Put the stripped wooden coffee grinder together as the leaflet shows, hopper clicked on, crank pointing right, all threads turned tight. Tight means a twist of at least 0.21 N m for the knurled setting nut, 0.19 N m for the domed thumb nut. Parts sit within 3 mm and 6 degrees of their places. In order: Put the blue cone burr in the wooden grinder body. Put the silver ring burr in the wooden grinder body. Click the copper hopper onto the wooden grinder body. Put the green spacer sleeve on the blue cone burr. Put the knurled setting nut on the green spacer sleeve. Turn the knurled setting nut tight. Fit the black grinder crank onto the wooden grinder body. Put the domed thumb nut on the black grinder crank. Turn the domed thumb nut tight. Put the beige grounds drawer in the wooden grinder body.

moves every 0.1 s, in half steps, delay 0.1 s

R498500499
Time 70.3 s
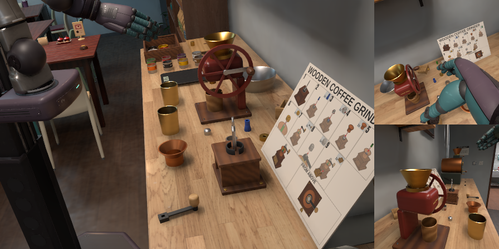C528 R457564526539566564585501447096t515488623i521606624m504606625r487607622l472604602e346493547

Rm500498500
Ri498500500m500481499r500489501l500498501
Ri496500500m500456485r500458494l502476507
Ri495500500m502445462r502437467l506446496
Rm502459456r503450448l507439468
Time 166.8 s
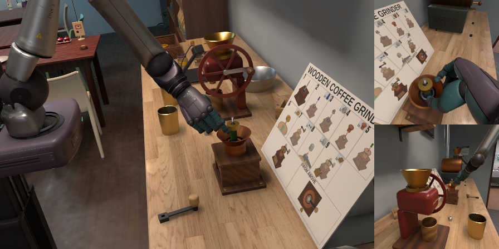C528 R510621464558581511519500402022t515520624i515572625m506543574r490540566l479539559e432504474

R530498498500490500500
R537498506500492500500
R545502501500494500500t505505500
R543502500500494500500t506508500
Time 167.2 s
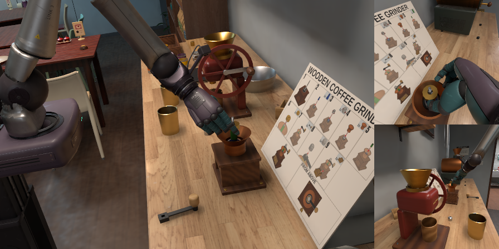C528 R515621465557581515525500403030t512513624i515573625m506543574r490540566l479539559e433505473

R528500533500494500500t505511500
R505498568500492500500t503512500
R484498561500492500500t501509500
R469498529501490498500t499500500
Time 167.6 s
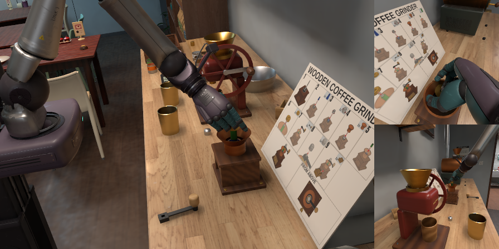C528 R518621470556581517528500404020t517525625i515574625m506545575r490540566l479539559e434506475

R456500502501490498500t498496500
R439502479500492500500
R429500481500492500500i499495500
R438500488500492500500t499499500i499492499
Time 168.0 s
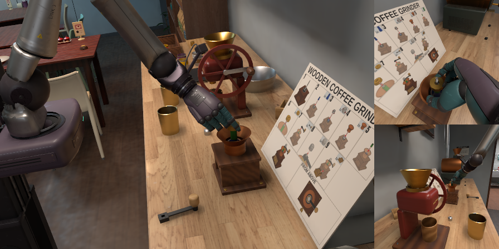C528 R510621470555581520534500406025t516521625i515580626m506543574r490540566l479539559e430503474

R483498464500492500500i500490499
R527500435500492500500i500496499
R544500442500492500500i500501500
R537500477500490500500
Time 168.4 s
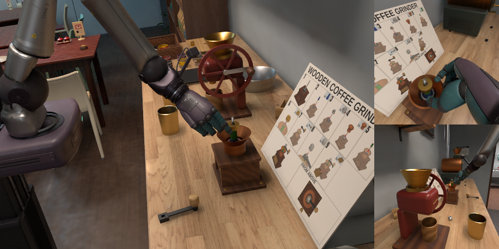C528 R511621463554581522538500408022t515520625i515572625m506543574r490540566l479539559e430503470

R529498504500490500500
R536498514500492500500
R544500512500492500500t505505500
R542500511500494500500t506508499
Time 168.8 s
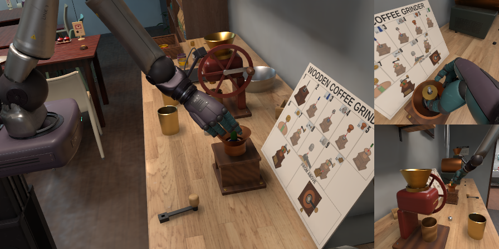C528 R516621465552581526544500410030t512513625i515573625m506543574r490540566l479539559e432504470

R520500540500494500500t506511499
R492500568501492498500t504512499
R472498558501492498500
R464498522500490500500t499499500
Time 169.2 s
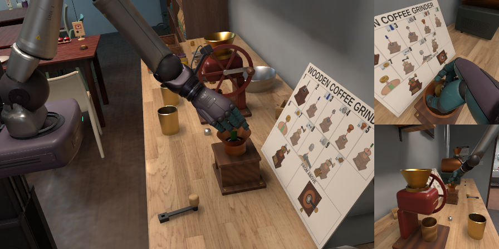C528 R517621471552581528547501412020t518524624i515574625m506545575r490540566l479539559e433504472

R456498493498490499500t498496500
R444502469500492500500
R433500469500492500500i499495500
R436500480502492501500i499491499
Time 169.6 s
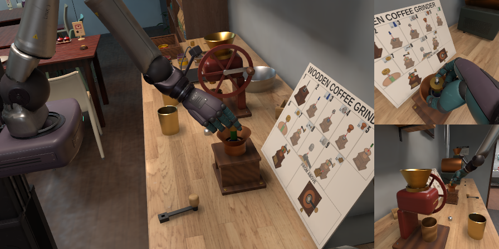C528 R510621469550581530552500414026t516521624i515580626m506543574r490540566l479539559e429502469

R458498494i500490499
R479500498i500496499
R494500499i501500500
Ri500502500
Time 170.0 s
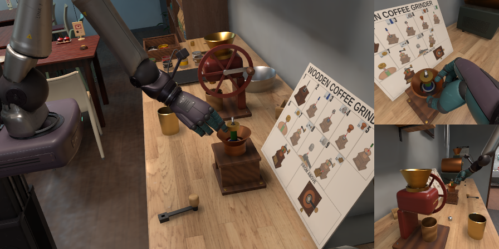C528 R505621469549581532554500416022t516520624i515572625m506543574r490540566l479539559e427501467

hold
hold
R529498466
R557498442
R559498452
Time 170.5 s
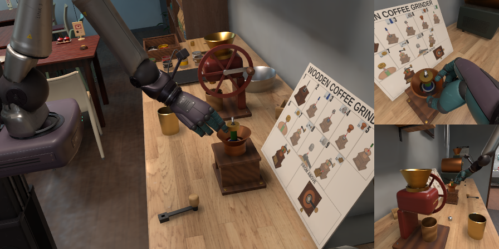C528 R507621466549581532554500416023t516520624i515573625m506543574r490540566l479539559e429502465

R541500486
R529498513
R532498521t502503501
R541500517t504505501
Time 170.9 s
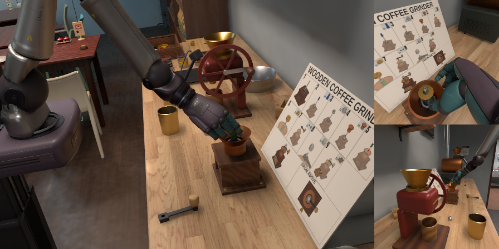C528 R514621464549581533554501416028t512515624i515573625m506543574r490540566l479539559e431503466

R540502514t505508500
R514502541t505512500
R484500569t503512499
R467498555t501508499
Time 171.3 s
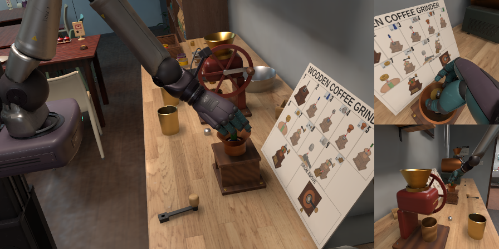C528 R519621469549581532554501416023t516521625i515573625m506543574r490540566l479539559e433505470

R462498521t499499500
R458498494t498496500
R445502467i500498500
R434500467i499494500
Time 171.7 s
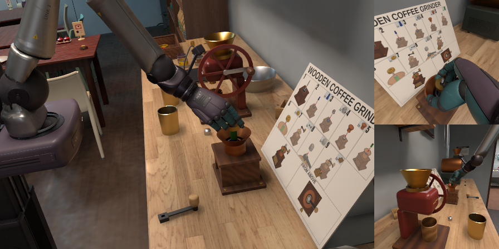C528 R514621472550581532554500416025t516522624i516579626m506543574r490540566l479539559e430503470

R441500476500500500500i500491500
R490500463i500490499
R539500443i500496499
R553500455i500501500
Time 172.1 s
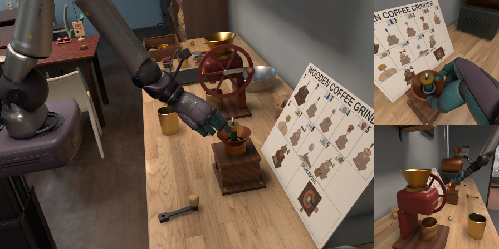C528 R508621466550581532554500416022t515520624i515571625m506543574r490540566l479539559e429502466

R540500485
R528498512
R530498520t503503500
R540500519t505505500
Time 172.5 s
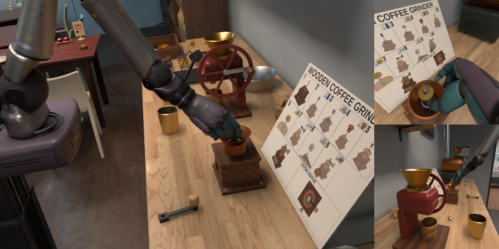C528 R514621463549581532554501416028t511515624i515573625m506543574r490540566l479539559e431503466

R539500516t506508500
R516500542t506511500
R484500569t504512500
R467498555
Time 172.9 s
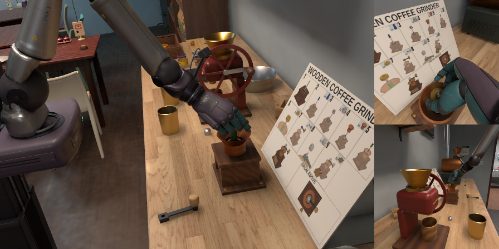C528 R519621469549581532554500416023t517520624i515573625m506543574r490540566l479539559e433505471

R462498521t499500500
R459500492t498496500
R447502468
R434500467t498498500i499495499
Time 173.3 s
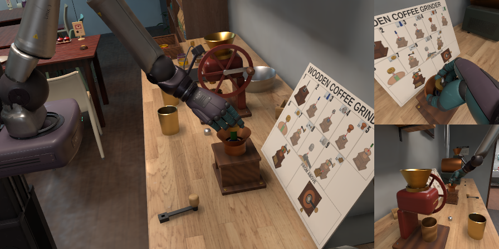C528 R514621472550581532554500416024t516522625i516579626m506543574r490540566l479539559e430503471

R441500476t499499500i499491499
R488500462i499490499
R537500443
R548500444i500501500
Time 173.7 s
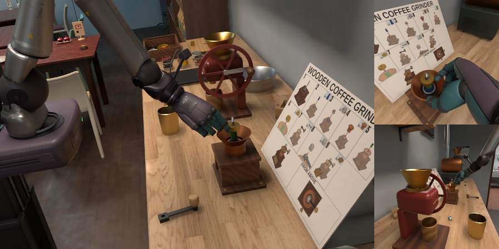C528 R508621466550581532554500416022t515520625i515572625m506543574r490540566l479539559e429502467

R528500463
hold
hold
Rt502503499
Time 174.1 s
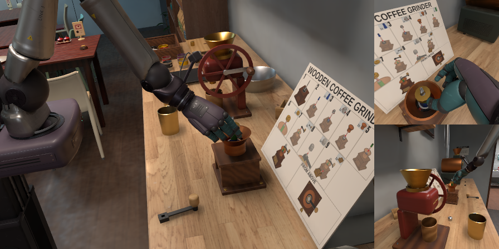C528 R513621460549581532554500416026t514518625i515573625m506543574r490540566l479539559e431503465

Rt502504499
R503498504
R506498514t502505500
R515498524t503505500
R525500526
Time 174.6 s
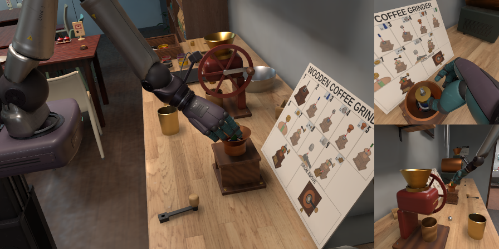C528 R513621461549581532554500416024t511520624i515573625m506543574r490540566l479539559e431503466

R536500526t507504500
R545500517t509505501
R534502529t511509500
R503500558t508512500
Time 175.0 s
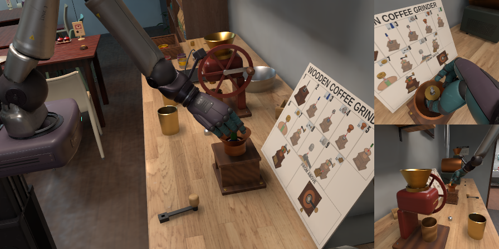C528 R518621466549581532555500416030t514513625i515573625m506543574r490540566l479539559e433505469

R476498564t504512499
R464498538t498501500
R458500507t496497500m500499499
R451502477t496495500m500499499
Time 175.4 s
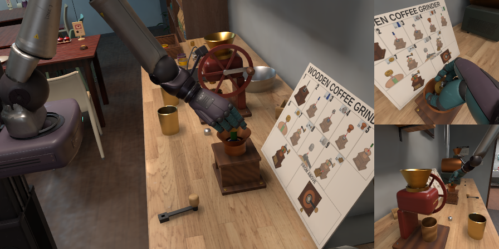C528 R516621473550581532554500416020t519525624i515575625m506544575r490540566l479539559e431504473

R441502467t497497500
R434500475i499493499
R461500471i499489499
R515498449i500490499
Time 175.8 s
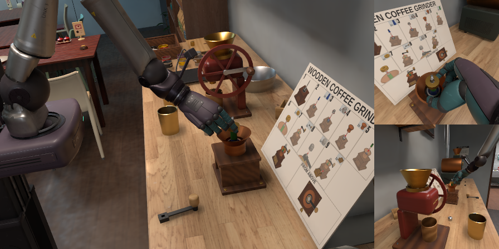C528 R507621468550581532554500416024t515521624i515576625m506543574r490540566l479539559e428501470

R549502445i500497500m500500501
R548502469i500501500
R534500500
R527496518
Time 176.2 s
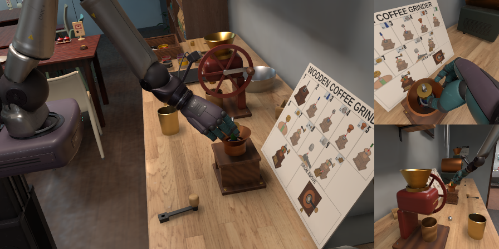C528 R513622462549581532554501416025t512518624i515572625m506543574r490540566l479539559e431503467

R535498520t505503500
R545502517t508503500
R534502534t513505501
R511502569t517509501
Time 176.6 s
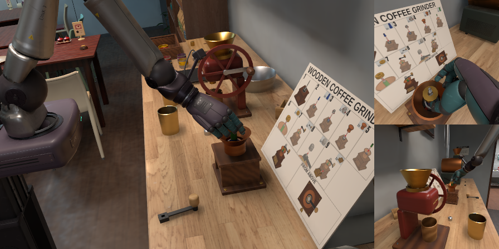C528 R517621465548581532555501416031t503512623i515573625m506543574r490540566l479539559e433504470

R486502570t514513500
R467500537t502504500
R457500509t496499500m500498500
R450500483m500498499
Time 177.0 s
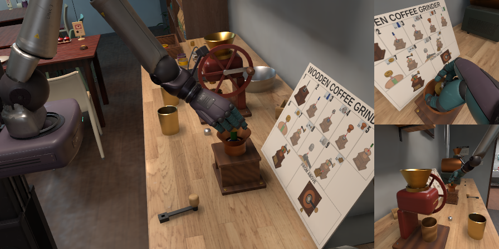C528 R516621472549581532554501416021t520523624i515573625m506544575r490540566l479539559e431504474

R440500468i500498500
R431500468t498499500i499494500
R449500476i499489499
R499498479i500489499
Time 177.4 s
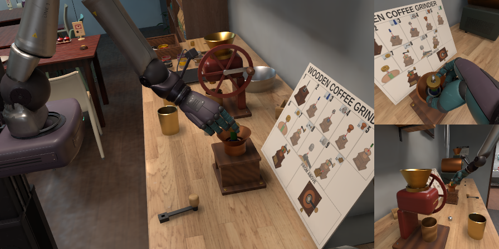C528 R507621469549581532554500416024t515521624i515577626m506543574r490540566l479539559e428501471

R537500481i500497499
R547500493i499501500
R534500504
hold
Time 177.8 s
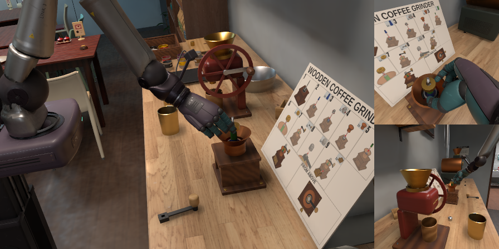C528 R512622467549581532554500416022t515520624i515572625m506543574r490540566l479539559e431503471

Ri500501500
hold
hold
Rt500505500i500496500
hold
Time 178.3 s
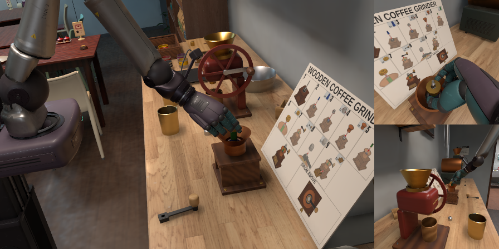C528 R513622467549581532554500416023t515520624i515573625m506543574r490540566l479539559e431503471

R498498499t500505500i500496500
Rt500504500i500496500
Rt500504500i500495500
Rt501505499i501494499
Rt502517495i503483495m500500497r500500498l500501498
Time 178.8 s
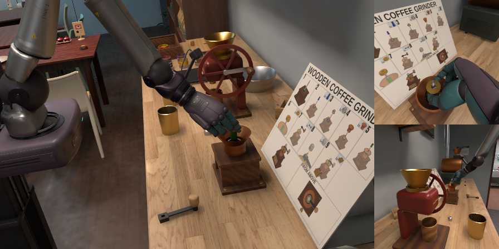C528 R514622467549581532554500416014t515527624i516568625m506543574r490540565l478539559e431503471

Rt503528490i504473490r500500497l501500497
Rt503529489i504471489m500500497l501501497
Rt503530488i505470488m500500497r500500497l501501497
Rm500500497r500500497
Rm500500497l500500498
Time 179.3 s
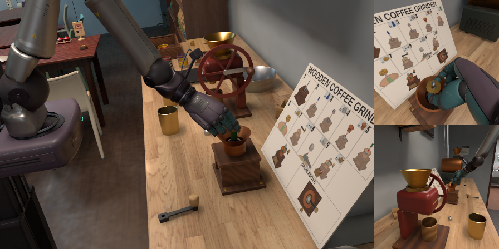C528 R514622468550581532554500416013t515528624i514568625m506544570r490540562l479540555e431503471

Rm500500497r500500497l500500498
hold
R498498499500502500500m500500497r500501497l500501498
R496498498500516500500
R497498501500532500500
R496498503500544500500t503530489m500501498r499501499l500501499
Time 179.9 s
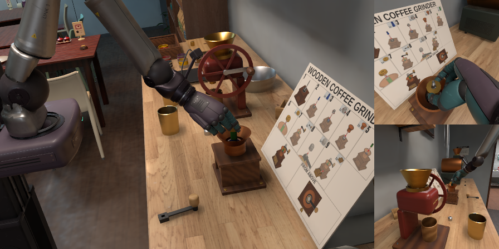C528 R514622468551581529550500414013t514528624i515568625m506544565r490541557l478541552e431504474

R496498503500548500500
R495500502500550500500
R495500502500548500500t508529489m500501499r500502499
R493500501499534502500
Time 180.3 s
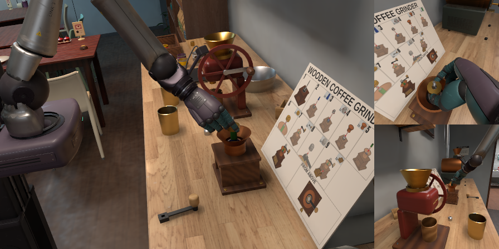C528 R514621468557581515526500403013t510529623i516568625m506545563r490542556l478542551e432505482

R494500499499520502500
Rt511528490
hold
hold
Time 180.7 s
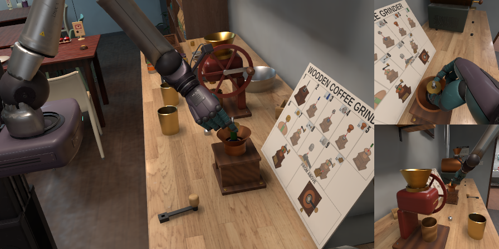C528 R514621468558581509515500401013t510529623i516568625m506545562r490543556l478542551e432506483

hold
R496500498500518500500t511529489
R497500501500534500500
R498500504498546499500
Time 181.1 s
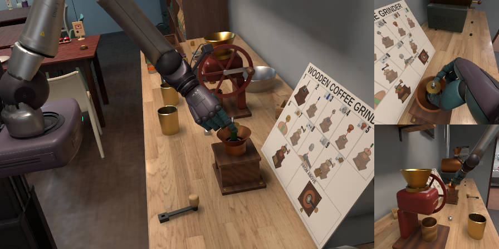C528 R514621468558581506510500401013t511529623i516568625m506545562r490543556l478542551e433507484

R498500504498548499500
R497500501500536500500t513529489
hold
hold
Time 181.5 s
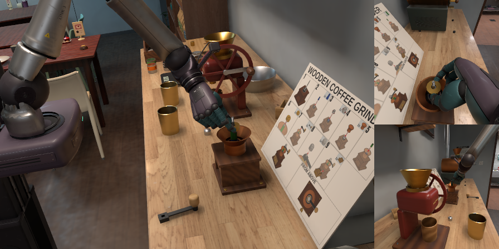C528 R514621468558581493488500401013t510529623i517569626m506545562r490543556l478542551e436509486

Rt515529489
hold
hold
Rt508515496i500484495
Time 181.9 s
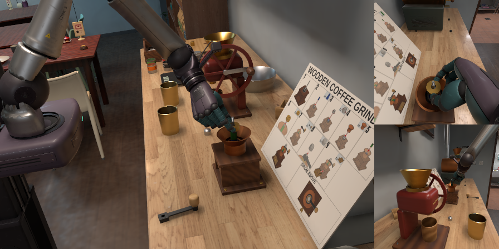C528 R514621468558581492486500401013t511529623i517568626m506545562r490543556l478542551e436509486

Rt499500500i500499500
Rt500498500i500502500
Rt500496500i500504500
Rt502490500i500508500m500499503r500499502l500499501
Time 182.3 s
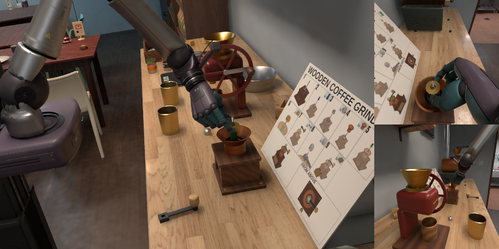C528 R513621468558581492486500401018t510526623i517571626m506545562r490543556l478542551e436509486

Rt504489501i499508500m500499506r500496503l500500503
Rt504493501i499503500r500499505l500499503
Rt503498501m500500506r500499503l501498506
Rt502501500m500500505r500501505
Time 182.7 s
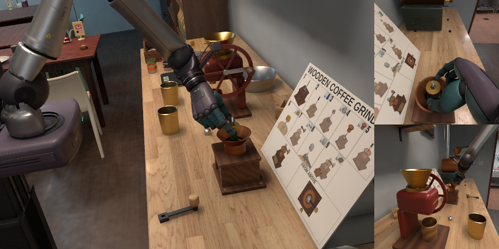C528 R513621468558581491485500401030t514516624i516577626m506544569r490541560l478540555e437510486

Ri499499500m500499505l500500503
Rr500501503l500500502
Rr500500502
hold
Rr500499501
R496494500t500498500i500502499r500499501
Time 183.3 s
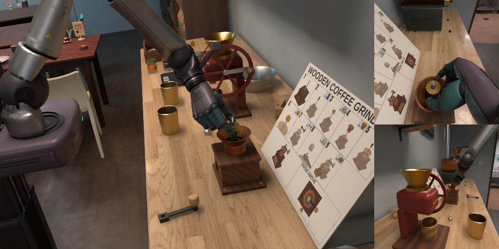C528 R514621468558581491485500401027t515517624i515576626m506543574r490541565l478539559e437510486

R482470500
R469446499500498500500i500502500
R460440490500488500500
R459454479499476497500
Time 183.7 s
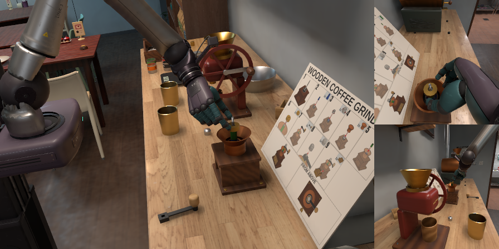C528 R510615468558581492487500401030t515516624i515579625m506543574r490540566l478539559e430505484

R465476468499464497500
R473494466499456497500
R478506464501454498500
R482514466501452498500
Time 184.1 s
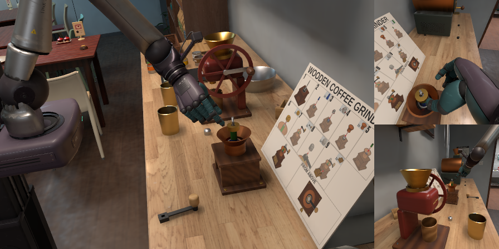C528 R505612464560580506510500400030t515516624i515578625m506543574r490540566l478539559e422500479

R482516466501452498500
R484518467501452498500
R485520468501450498500
R486522466501450498500
